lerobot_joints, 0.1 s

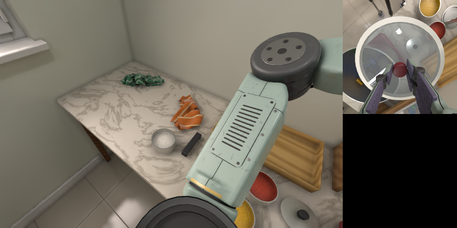R joints 16 116 69 102 59 104 116, 346 -413 1061, 0 1 -100, 89 46 1, 30. Torso joints 619. Base. Camera 234 19 1349, 67 17 -73, 24 -97 0
{"j1.pos": 15.7, "j2.pos": 115.8, "j3.pos": 68.8, "j4.pos": 101.8, "j5.pos": 59.3, "j6.pos": 104.0, "j7.pos": 116.3, "grip.pos": 25, "t1.pos": 619.5, "forward.pos": 0.0, "left.pos": 0.0, "turn_left.pos": 0.0}

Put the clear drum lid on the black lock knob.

{"j1.pos": 25.5, "j2.pos": 115.7, "j3.pos": 72.5, "j4.pos": 94.3, "j5.pos": 62.2, "j6.pos": 103.9, "j7.pos": 121.7, "grip.pos": 0, "t1.pos": 619.4, "forward.pos": -0.1, "left.pos": -0.1, "turn_left.pos": 0.0}
